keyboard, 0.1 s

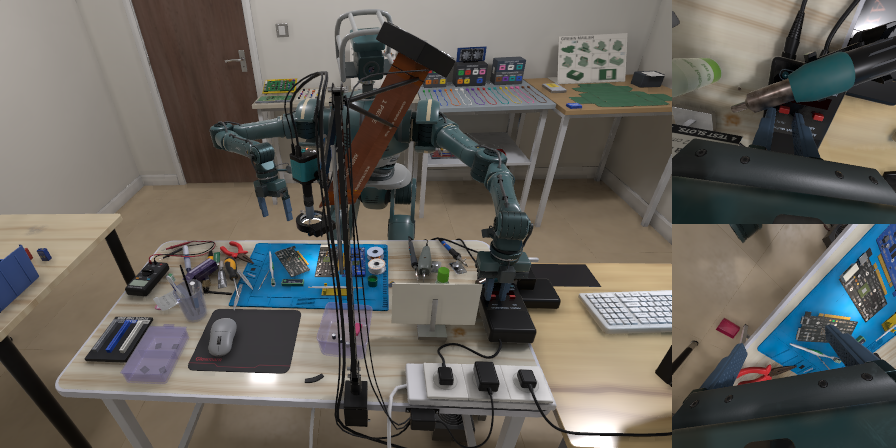R -237 665 1100, 10 98 -19, 78 -20 -60, 110. L 358 701 719, -1 100 0, 100 1 -9, 24. Base. Camera 771, -3 54 84, 100 6 0

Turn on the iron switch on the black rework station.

L> f3
